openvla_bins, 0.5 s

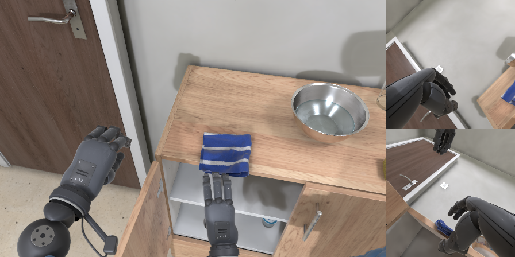R 44 155 806, -4 -48 88, -4 -88 -48, 62, tips 17 7 124, 27 86 125, 6 86 125, -16 86 121. L -144 43 643, 17 -18 97, -26 94 22, 12, tips 17 -32 124, 25 -61 124, 6 -61 124, -14 -61 121. Camera 1513, -2 -66 -75

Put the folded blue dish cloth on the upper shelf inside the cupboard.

132 116 147 130 135 136 141 128 132 128 128 125 128 128 124 128 128 124 128 127 157 145 119 144 122 33 128 128 128 128 128 128 128 128 128 128 128 128
